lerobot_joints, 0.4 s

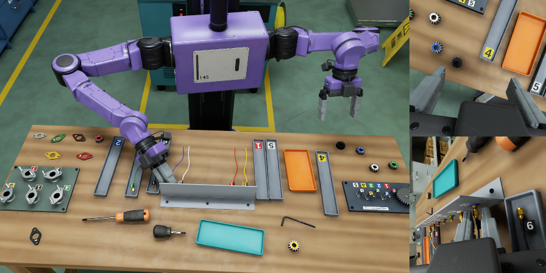R joints 101 83 73 129 -109 -35 98, 535 -218 38, 72 44 -54, -12 -69 -72, 15. L joints 104 86 108 128 -42 -122 85, 419 330 154, 37 0 -93, 0 -100 0, 94. Torso joints 565. Base. Camera 1093 -172 950, -62 7 -78, 12 99 0
{"right_j1.pos": 100.6, "right_j2.pos": 82.9, "right_j3.pos": 73.4, "right_j4.pos": 129.4, "right_j5.pos": -109.3, "right_j6.pos": -35.3, "right_j7.pos": 98.0, "right_grip.pos": 16, "left_j1.pos": 103.7, "left_j2.pos": 85.7, "left_j3.pos": 108.3, "left_j4.pos": 128.0, "left_j5.pos": -42.3, "left_j6.pos": -121.8, "left_j7.pos": 84.6, "left_grip.pos": 100, "t1.pos": 565.3, "forward.pos": 0.0, "left.pos": 0.0, "turn_left.pos": 0.0}

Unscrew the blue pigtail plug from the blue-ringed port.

{"right_j1.pos": 98.9, "right_j2.pos": 85.2, "right_j3.pos": 72.4, "right_j4.pos": 129.1, "right_j5.pos": -112.0, "right_j6.pos": -25.6, "right_j7.pos": 97.1, "right_grip.pos": 16, "left_j1.pos": 103.7, "left_j2.pos": 85.6, "left_j3.pos": 108.3, "left_j4.pos": 128.1, "left_j5.pos": -42.3, "left_j6.pos": -121.8, "left_j7.pos": 84.7, "left_grip.pos": 100, "t1.pos": 565.4, "forward.pos": 0.0, "left.pos": 0.0, "turn_left.pos": 0.0}
